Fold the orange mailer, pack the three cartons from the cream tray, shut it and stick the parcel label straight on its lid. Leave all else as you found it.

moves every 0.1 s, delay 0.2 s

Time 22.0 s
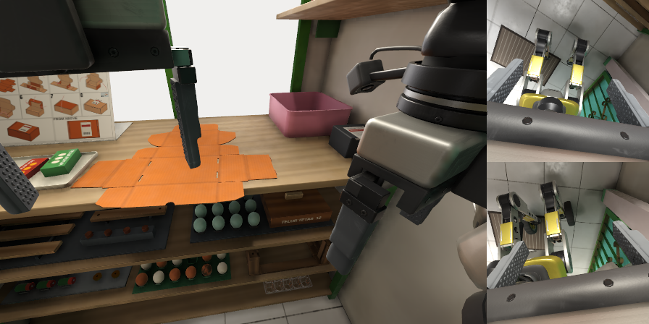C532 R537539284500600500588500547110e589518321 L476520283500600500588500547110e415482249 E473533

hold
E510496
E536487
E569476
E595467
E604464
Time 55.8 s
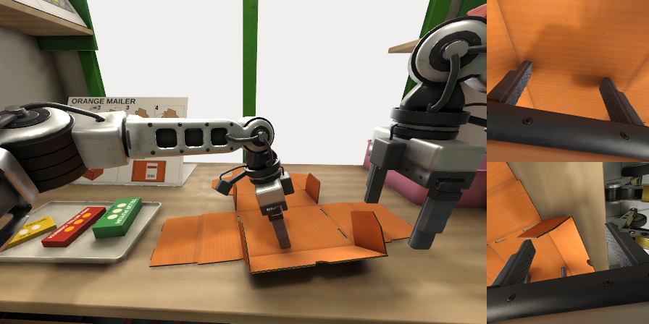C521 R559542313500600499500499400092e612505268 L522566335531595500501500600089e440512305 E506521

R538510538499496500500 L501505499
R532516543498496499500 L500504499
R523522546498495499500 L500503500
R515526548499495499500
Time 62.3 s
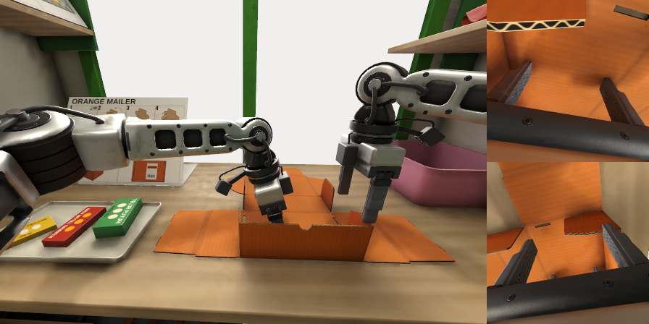C521 R555548332500600498498498400073e601506280 L522566336532595500502500600090e439513306 E506521

R501511506502500499500
hold
hold
R501510505 L500506499
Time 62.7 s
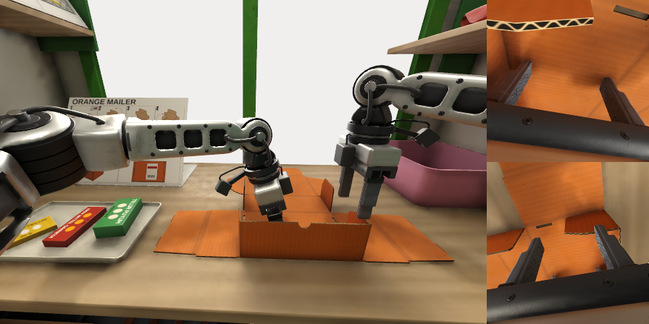C520 R555549333500600498498498400067e601506280 L522566336532595500502500600090e439513306 E506521

R501510503 L499497500
L491491502
L483486505501500499485e484491495
L477484505500500496500
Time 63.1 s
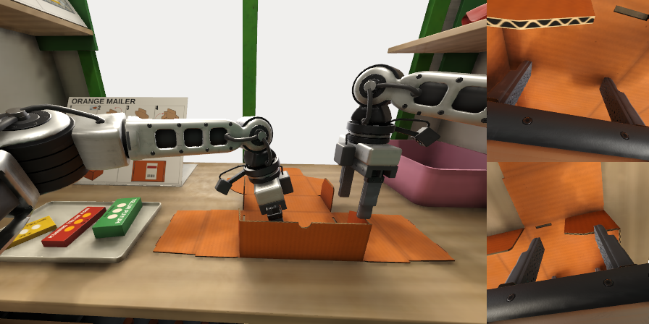C521 R555549332500600497498497400066e601506280 L522565336531595499502500600090e439512306 E506521

L478480501499500493483
L486471496499500490500
L496463492500500489482
L505463487500500489500
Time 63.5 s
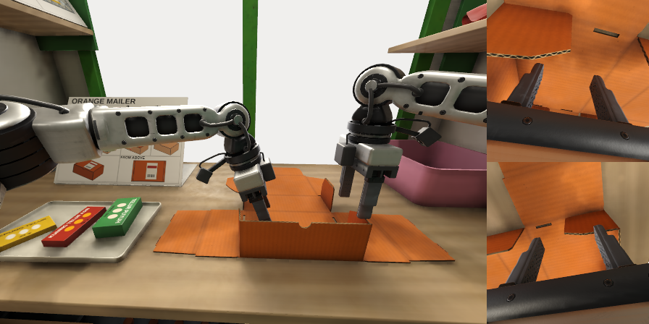C521 R555549332500600498498498400066e601506280 L513558336537593500502500600058e429510303 E506521

L512469481499500489500
L521482476499500490500
L528494472499500491500e501496499
L531502471e509494501
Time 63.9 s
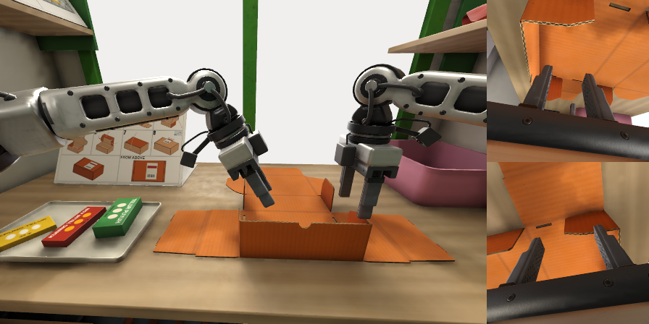C521 R555549332500600498498498400066e601506280 L514542330552585500501499600040e422508300 E506521

L529504473e515492502
L518503484e511494501
L506502496e503498500
Le499501500
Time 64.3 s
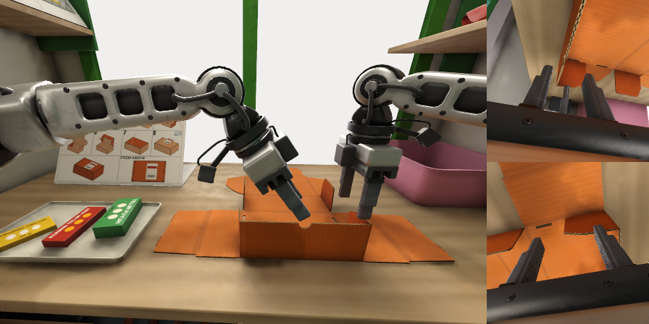C521 R555549332500600498498498400066e601506280 L527541318559581500501499600040e425505300 E506521

hold
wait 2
L500501502
L500502503
hold
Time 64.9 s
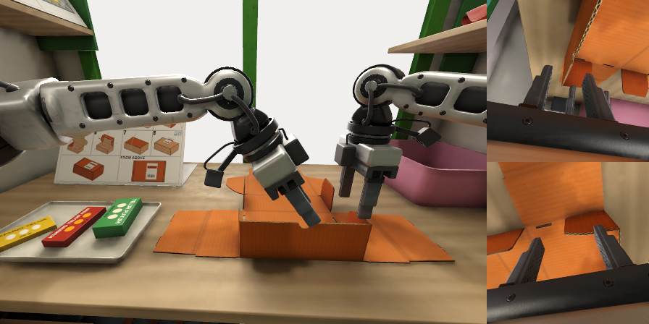C521 R555549332500600498498498400066e601506280 L528541316559581500501499600040e426505300 E506521

hold
hold
L508510500500501499500
L516519500499501499500
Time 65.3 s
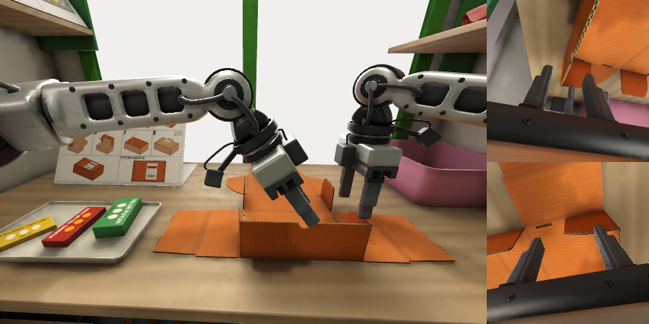C521 R555549332500600498498498400066e601506280 L528542317559581500501499600040e426505300 E506521

L519524500
L518524501500500500480
L515521501
L512517501
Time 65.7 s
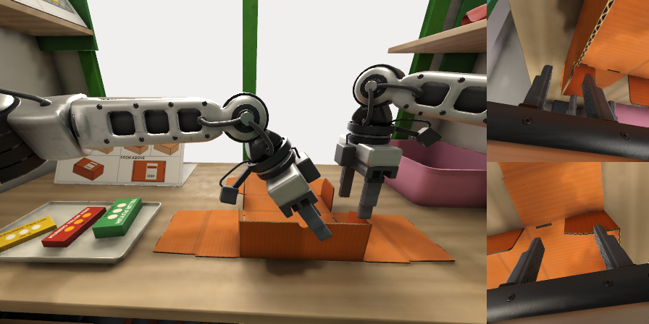C521 R555549332500600498498498400066e601506280 L535550316559581498502500600040e431508302 E506521

L506510501
hold
L500501500
L501501500500500500480
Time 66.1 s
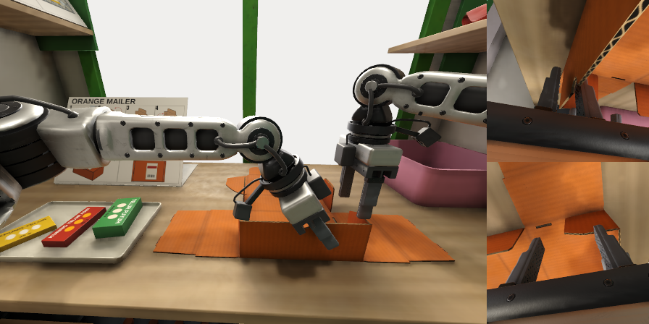C521 R555549332500600498498498400066e601506280 L539555317559581499502500600020e435510304 E506521

hold
hold
hold
hold
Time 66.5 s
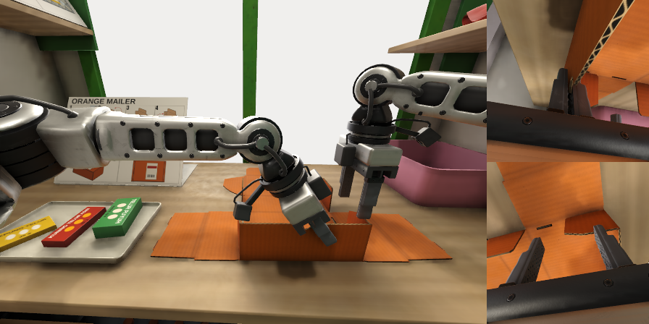C521 R555549332500600498498498400066e601506280 L539555317559580499502500600003e435510304 E506521

hold
L500501500
L500503500
R501508504 L500506500
R501500509 L500508500
R501490517503500500517 L500510500
R501489530 L500511500
R501494541501500500533 L500511501
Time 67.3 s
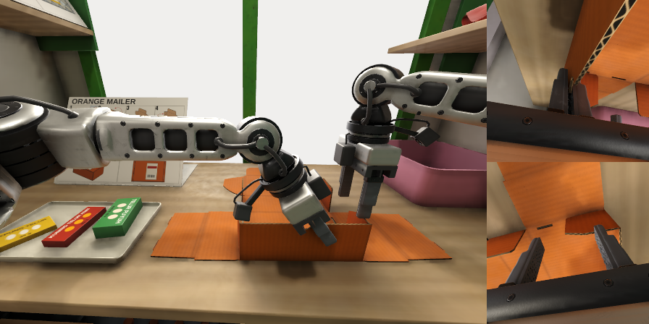C521 R555548334500600498498498400064e600506280 L539555317559580499501500600003e435510304 E506521

R501501546
R501504545
R501517536
R501531525
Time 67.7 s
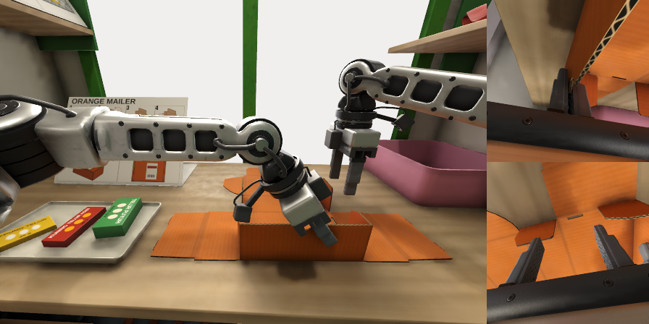C521 R555545349500600499498499400082e588506288 L539555316560580500501500600003e435510304 E506521

R501532514
R500524506
R500514502
hold
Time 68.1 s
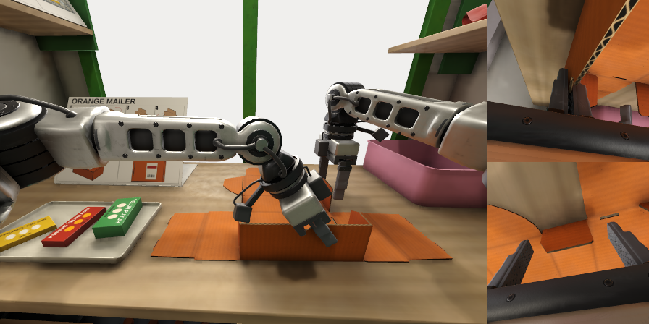C521 R555555361500600499498499400098e578513294 L539555316560580500501500600003e435510304 E506521

hold
hold
R499504498500498500500
R497508495500497500500
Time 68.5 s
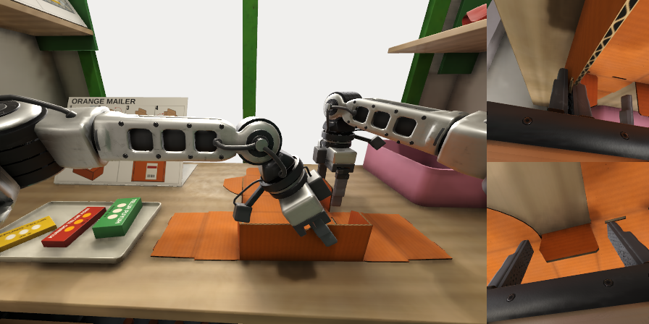C521 R555559361500600500498500400098e579514294 L539555316560580500501500600003e435510304 E506521

R498507493
R500502493e509495495
R502496494
R502493492
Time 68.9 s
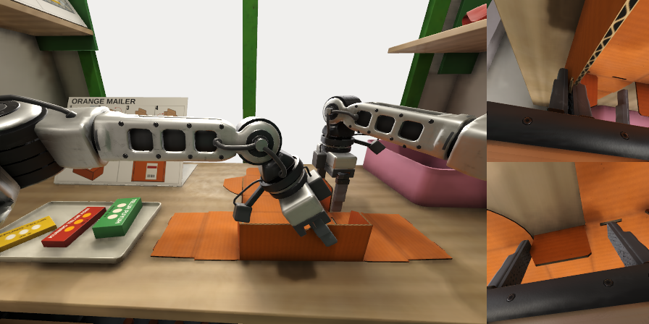C521 R555560358500600501500501400099e583514293 L539555316560580500501500600003e435510304 E506521

R502492490
R501491488
R500490487
R500490486
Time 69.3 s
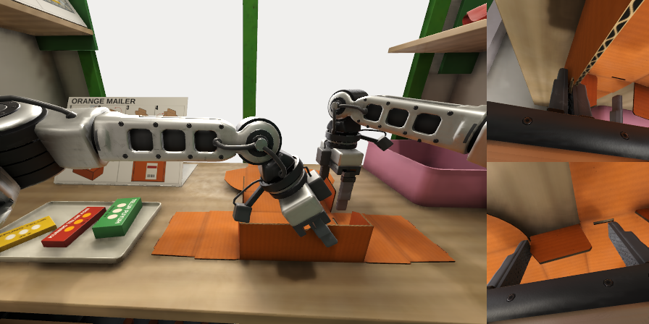C521 R555557356500600502500502400100e586512291 L539555316560580499502500600003e435510304 E506521

R499490484498499501500 L500511503500500501500
R499491483
R499493481
R500495481
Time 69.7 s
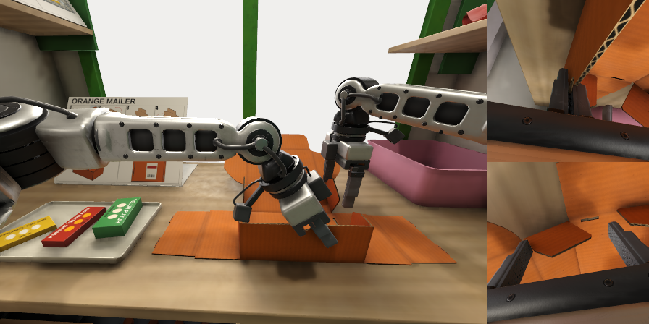C521 R555552350500600502500502400100e590509288 L539555316560580498502500600003e435510304 E506521

R500498480
R500500480
R500502481
R501504482
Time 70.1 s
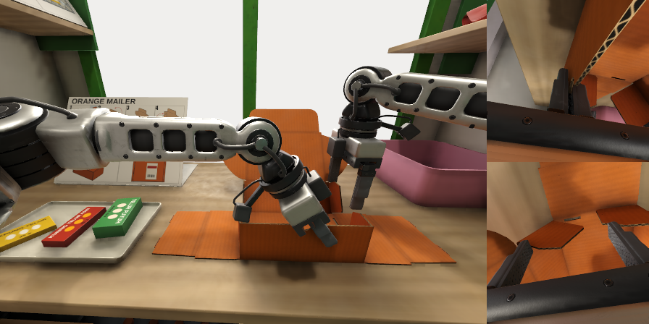C521 R555548343500600503501503400099e595507284 L539555316560580498502500600003e435510304 E506521

R501505485
R501506488497500500488
R501507491
R501508493497500500477
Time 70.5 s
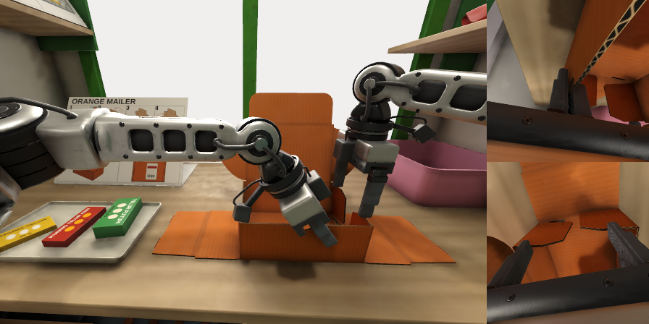C521 R555548336499600503501503400098e600506280 L539555316560580498502500600003e435510304 E506521

R500509495496500499500
R500510497495500499490
R500511498495500500500
R500511500497500500486
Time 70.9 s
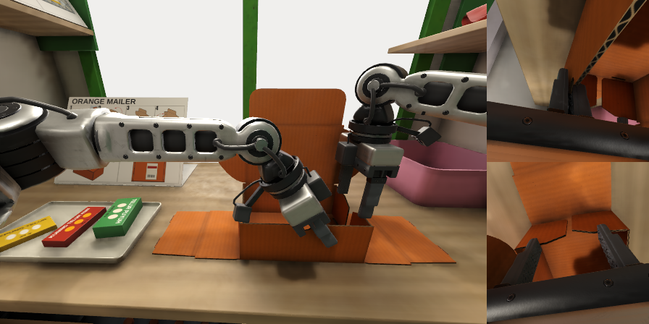C521 R555549333500600500501500400067e602506279 L539555316560580499502500600003e435510304 E506521

hold
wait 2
L501501501500500500500
hold
hold
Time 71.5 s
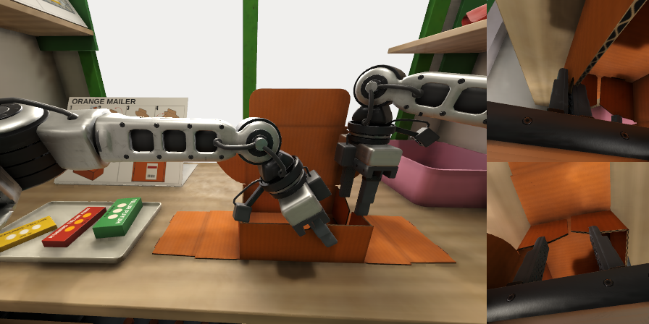C521 R555549334500600500500500400054e601507280 L539555316560580498502501600003e435510304 E506521

hold
L500501501500500500500
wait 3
L500501501500500500523
hold
hold
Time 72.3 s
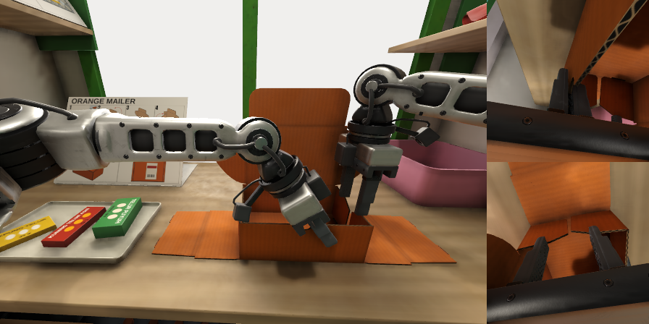C521 R555549334500600500500500400054e601506280 L539555316560580498502502600003e435511304 E506521

L501500500
L500498501501500500500
L495492502501500501500
L488484503501500501500
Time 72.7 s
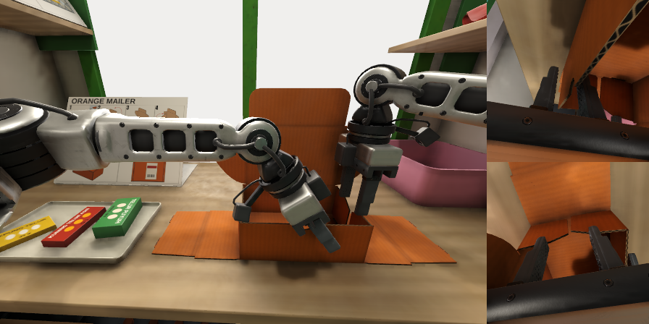C521 R555549334500600500500500400054e601506279 L539555316560580498502501600026e435511304 E506521

L481474503
L475469504500502501500
L466476506502506502500
L458488508504512504496
